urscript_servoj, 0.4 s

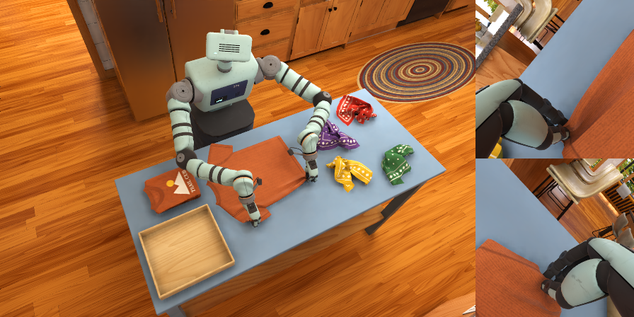R joints 76 33 -35 69 63 -94 67, 715 -155 866, 0 0 -100, 100 -3 0, 0, tips 15 39 101, 19 49 105, 4 46 103. L joints 75 52 -52 94 74 -89 80, 642 167 859, 0 0 -100, -100 4 0, 0, tips 12 -33 104, 18 -42 105, 2 -40 104. Torso joints 158. Base. Camera 1153 -480 2098, -50 27 -82, 44 90 3
servoj([1.3190, 0.5800, -0.6110, 1.2126, 1.1045, -1.6321, 1.1618]) # right
rq_move(255) # right
set_thumb([0.015, 0.039, 0.101]) # right
set_index([0.019, 0.049, 0.105]) # right
set_middle([0.004, 0.046, 0.103]) # right
servoj([1.3060, 0.9041, -0.9081, 1.6460, 1.2861, -1.5541, 1.4033]) # left
rq_move(255) # left
set_thumb([0.012, -0.033, 0.104]) # left
set_index([0.018, -0.042, 0.105]) # left
set_middle([0.002, -0.040, 0.104]) # left
set_torso([0.158])
set_base([0.000, 0.000, 0.0000])

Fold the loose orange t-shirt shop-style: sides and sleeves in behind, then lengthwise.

servoj([1.3280, 0.6140, -0.5820, 1.3091, 1.1765, -1.7551, 1.2325]) # right
set_thumb([0.016, 0.058, 0.092]) # right
set_index([0.017, 0.032, 0.097]) # right
set_middle([0.004, 0.041, 0.101]) # right
servoj([1.3263, 0.9228, -0.8998, 1.6748, 1.3267, -1.5925, 1.4252]) # left
set_thumb([0.016, -0.061, 0.090]) # left
set_index([0.015, -0.022, 0.095]) # left
set_middle([0.004, -0.033, 0.099]) # left
set_base([0.000, 0.000, -0.0001])
